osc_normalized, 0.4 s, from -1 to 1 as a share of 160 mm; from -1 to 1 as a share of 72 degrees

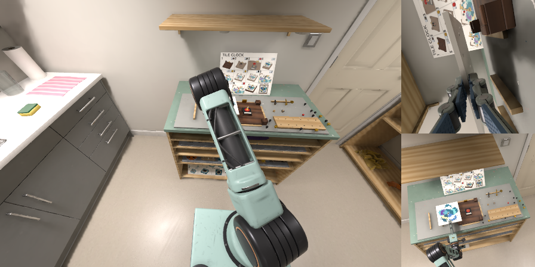R 634 44 947, 100 2 -3, -3 1 -100, 7. Base. Camera -2 140 1491, 65 4 -76, 6 -100 0

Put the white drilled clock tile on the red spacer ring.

[0.032, -0.627, 0.017, -0.002, -0.026, -0.004, 1.00, 0.000, 0.000, 0.000]
